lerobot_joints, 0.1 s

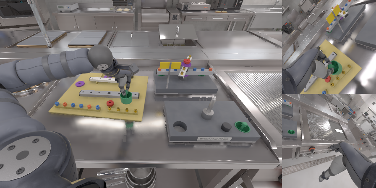R joints 125 69 -79 108 -88 98 -140, 458 -329 350, 0 0 -100, 100 0 0, 96, tips 15 -12 123, 21 106 124, 4 106 125, -13 107 122, -28 104 102. L joints 80 96 -72 129 67 -74 55, 426 422 128, 0 0 -100, -95 -32 0, 5, tips 15 -31 124, 16 -57 125, 7 -45 63, -10 -43 56, -22 -42 51. Torso joints 678. Base. Head 41 39. Camera 114 57 500, 58 51 -64, 66 -75 0
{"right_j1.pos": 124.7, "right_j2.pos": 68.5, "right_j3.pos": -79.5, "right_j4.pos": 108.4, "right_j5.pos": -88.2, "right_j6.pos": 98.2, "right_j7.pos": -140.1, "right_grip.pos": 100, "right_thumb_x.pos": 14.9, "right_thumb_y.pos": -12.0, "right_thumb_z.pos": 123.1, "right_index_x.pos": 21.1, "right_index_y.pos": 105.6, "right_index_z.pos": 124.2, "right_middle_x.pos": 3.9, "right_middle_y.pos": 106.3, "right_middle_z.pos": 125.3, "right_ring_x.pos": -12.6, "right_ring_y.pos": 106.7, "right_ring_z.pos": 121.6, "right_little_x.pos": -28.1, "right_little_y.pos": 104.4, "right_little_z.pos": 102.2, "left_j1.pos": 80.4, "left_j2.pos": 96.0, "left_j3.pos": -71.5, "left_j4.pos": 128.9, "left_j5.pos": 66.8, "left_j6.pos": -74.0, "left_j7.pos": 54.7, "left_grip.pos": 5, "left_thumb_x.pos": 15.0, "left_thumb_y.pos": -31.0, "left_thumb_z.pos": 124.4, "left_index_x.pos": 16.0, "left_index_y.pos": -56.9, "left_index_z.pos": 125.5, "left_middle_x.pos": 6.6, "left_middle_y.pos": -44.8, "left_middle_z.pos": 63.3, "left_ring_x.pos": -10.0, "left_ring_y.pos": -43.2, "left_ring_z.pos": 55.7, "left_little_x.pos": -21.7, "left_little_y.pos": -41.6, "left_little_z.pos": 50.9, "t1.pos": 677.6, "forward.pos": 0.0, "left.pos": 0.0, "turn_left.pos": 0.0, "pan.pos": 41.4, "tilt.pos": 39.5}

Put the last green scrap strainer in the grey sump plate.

{"right_j1.pos": 124.7, "right_j2.pos": 68.6, "right_j3.pos": -79.5, "right_j4.pos": 108.4, "right_j5.pos": -88.1, "right_j6.pos": 98.2, "right_j7.pos": -140.1, "right_grip.pos": 100, "right_thumb_x.pos": 14.9, "right_thumb_y.pos": -12.0, "right_thumb_z.pos": 123.1, "right_index_x.pos": 21.1, "right_index_y.pos": 105.6, "right_index_z.pos": 124.3, "right_middle_x.pos": 3.9, "right_middle_y.pos": 106.3, "right_middle_z.pos": 125.3, "right_ring_x.pos": -12.6, "right_ring_y.pos": 106.7, "right_ring_z.pos": 121.6, "right_little_x.pos": -28.2, "right_little_y.pos": 104.3, "right_little_z.pos": 102.2, "left_j1.pos": 79.9, "left_j2.pos": 87.9, "left_j3.pos": -69.8, "left_j4.pos": 130.9, "left_j5.pos": 65.0, "left_j6.pos": -78.3, "left_j7.pos": 59.1, "left_grip.pos": 0, "left_thumb_x.pos": 15.9, "left_thumb_y.pos": -42.1, "left_thumb_z.pos": 121.7, "left_index_x.pos": 17.8, "left_index_y.pos": -45.9, "left_index_z.pos": 121.7, "left_middle_x.pos": 6.6, "left_middle_y.pos": -44.8, "left_middle_z.pos": 63.2, "left_ring_x.pos": -10.1, "left_ring_y.pos": -43.5, "left_ring_z.pos": 55.4, "left_little_x.pos": -21.3, "left_little_y.pos": -41.5, "left_little_z.pos": 50.9, "t1.pos": 677.6, "forward.pos": 0.0, "left.pos": 0.0, "turn_left.pos": 0.0, "pan.pos": 41.4, "tilt.pos": 39.5}
